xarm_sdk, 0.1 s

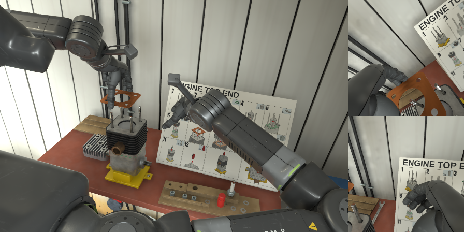R 512 -146 235, 16 63 -76, 99 -8 13, 60, tips 15 9 124, 21 84 125, 4 85 126, -13 84 122, -28 87 109. L 496 9 281, 1 -2 -100, -100 -2 -1, 91, tips 15 5 124, 24 -101 126, 6 -101 125, -10 -41 61, -21 -40 56. Base. Camera -108 -326 633, 82 23 -52, 30 -95 5
right.set_servo_cartesian([511.7, -146.4, 234.9, 170.0, -39.7, 91.7])
right.set_gripper_position(534)
right.move_thumb(14.8, 9.4, 124.1)
right.move_index(21.3, 84.5, 125.3)
right.move_middle(3.9, 84.9, 125.6)
right.move_ring(-12.6, 84.4, 121.8)
right.move_little(-27.5, 86.8, 109.3)
left.set_servo_cartesian([496.3, 9.3, 280.7, -179.4, -1.1, -89.1])
left.set_gripper_position(805)
left.move_thumb(14.9, 5.3, 124.3)
left.move_index(24.0, -100.7, 125.6)
left.move_middle(5.9, -100.5, 125.1)
left.move_ring(-10.0, -41.3, 61.0)
left.move_little(-21.4, -40.4, 55.5)
base.move(0.0, 0.0, 0.0)

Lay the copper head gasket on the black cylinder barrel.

right.set_servo_cartesian([511.5, -146.5, 235.0, 169.9, -39.6, 91.7])
right.set_gripper_position(535)
right.move_thumb(14.9, 9.4, 124.1)
right.move_index(21.5, 84.4, 125.3)
right.move_middle(3.9, 84.7, 125.6)
right.move_ring(-12.6, 84.6, 121.8)
right.move_little(-27.1, 87.2, 109.5)
left.set_servo_cartesian([483.5, -9.7, 267.6, -179.4, -1.6, -89.6])
left.set_gripper_position(676)
left.move_thumb(14.9, 0.4, 125.4)
left.move_index(23.9, -99.0, 126.3)
left.move_middle(5.9, -98.3, 125.2)
left.move_ring(-10.1, -41.4, 60.9)
left.move_little(-21.1, -40.4, 55.5)
base.move(0.0, -0.1, 0.0)
